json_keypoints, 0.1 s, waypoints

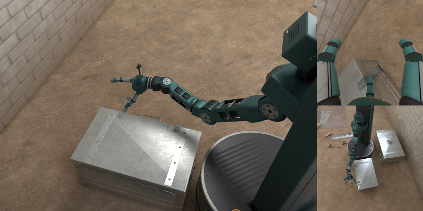R 704 342 297, 55 52 -65, -34 -58 -74, 148, tips 0 -84 153, 73 42 153, -73 42 152. Camera -403 708 1453, 60 -30 -74, -44 -90 1
{"arm": {"points": [638.0, 280.0, 375.2, 732.7, 390.5, 359.1, 675.8, 293.6, 234.4], "thumb": [0.0, -84.1, 152.8], "index": [73.1, 42.2, 152.8], "middle": [-72.9, 42.1, 152.3]}}

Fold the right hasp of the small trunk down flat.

{"arm": {"points": [646.7, 270.4, 332.2, 739.0, 382.8, 315.7, 683.1, 285.3, 191.2], "thumb": [0.0, -84.4, 152.8], "index": [72.9, 42.4, 152.8], "middle": [-73.4, 42.1, 152.4]}}
